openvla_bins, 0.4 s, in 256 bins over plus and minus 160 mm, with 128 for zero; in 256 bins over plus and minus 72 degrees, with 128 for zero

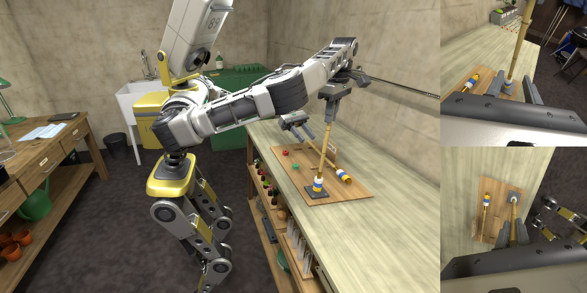R 361 -93 725, 7 87 49, -80 34 -50, 13. L 335 -34 855, 36 76 -54, -93 24 -29, 40. Base. Camera 627, -7 -87 -49

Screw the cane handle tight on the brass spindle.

128 128 128 128 128 128 54 128 128 128 128 128 128 92 128 128 128
